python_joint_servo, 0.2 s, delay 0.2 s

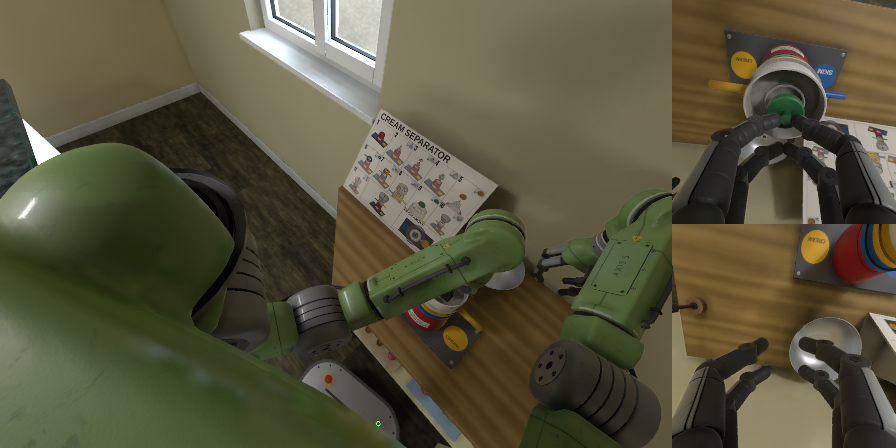R joints 2 16 62 31 127 139 37, 600 -218 990, 0 0 -100, 4 100 0, 33, tips 19 -24 147, 18 25 147, -18 24 147, -18 -24 147. L joints -35 -21 77 63 44 -136 -13, 461 -27 997, 25 -2 -97, 9 100 0, 9, tips 19 14 146, 18 -11 146, -18 -6 145, -18 6 146. Torso joints 756. Base. Camera 90 42 1591, 44 34 -83, 61 -79 0
right.servo_j([0.039, 0.278, 1.083, 0.533, 2.211, 2.429, 0.638])
right.gripper.move(0.033)
right.move_thumb(0.019, -0.024, 0.147)
right.move_index(0.018, 0.025, 0.147)
right.move_middle(-0.018, 0.024, 0.147)
right.move_ring(-0.018, -0.024, 0.147)
left.servo_j([-0.603, -0.361, 1.343, 1.106, 0.759, -2.368, -0.225])
left.gripper.move(0.009)
left.move_thumb(0.019, 0.014, 0.146)
left.move_index(0.018, -0.011, 0.146)
left.move_middle(-0.018, -0.006, 0.145)
left.move_ring(-0.018, 0.006, 0.146)
torso.move(0.756)
base.move(0.000, 0.000, 0.000)

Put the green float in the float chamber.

right.move_thumb(0.019, -0.025, 0.147)
right.move_middle(-0.018, 0.025, 0.147)
right.move_ring(-0.018, -0.025, 0.147)
left.servo_j([-0.604, -0.362, 1.288, 1.126, 0.717, -2.304, -0.263])
left.gripper.move(0.000)
left.move_thumb(0.019, 0.009, 0.144)
left.move_index(0.018, -0.005, 0.143)
left.move_middle(-0.018, -0.001, 0.143)
left.move_ring(-0.018, 0.000, 0.143)
